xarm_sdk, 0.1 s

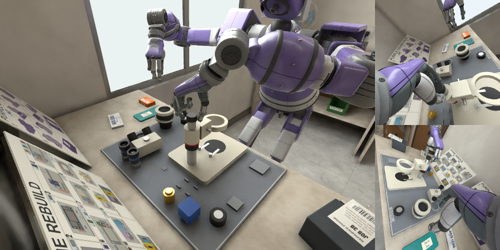R 447 -310 218, 0 -1 -100, 76 65 -1, 54, tips 15 13 125, 23 82 125, 6 81 125, -10 40 66. L 572 1 208, 0 2 -100, -35 94 2, 34, tips 17 -22 124, 24 -71 125, 6 -71 124, -10 -42 56. Base. Camera 932 361 514, -58 -60 -55, -72 69 -1
right.set_servo_cartesian([446.9, -309.8, 217.6, -179.7, 0.3, 130.3])
right.set_gripper_position(477)
right.move_thumb(14.9, 12.5, 124.7)
right.move_index(23.5, 81.6, 125.4)
right.move_middle(5.9, 81.3, 125.2)
right.move_ring(-10.0, 40.3, 65.7)
left.set_servo_cartesian([572.3, 0.9, 208.2, 178.9, 0.3, -159.4])
left.set_gripper_position(299)
left.move_thumb(16.5, -22.2, 124.4)
left.move_index(24.3, -70.9, 125.2)
left.move_middle(6.0, -71.2, 124.2)
left.move_ring(-9.8, -42.1, 56.4)
base.move(0.0, 0.0, 0.0)

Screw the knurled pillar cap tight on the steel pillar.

right.set_servo_cartesian([446.9, -309.9, 217.4, -179.7, 0.4, 130.3])
right.set_gripper_position(481)
right.move_thumb(14.9, 12.3, 124.7)
right.move_index(23.9, 82.3, 125.4)
right.move_middle(5.9, 81.5, 125.9)
right.move_ring(-10.0, 40.3, 65.2)
left.set_servo_cartesian([570.9, 0.2, 208.2, 179.6, 0.2, -134.9])
left.set_gripper_position(314)
left.move_thumb(15.5, -21.7, 124.4)
left.move_index(23.3, -71.5, 125.1)
left.move_middle(6.0, -72.2, 125.2)
left.move_ring(-9.8, -41.1, 61.0)
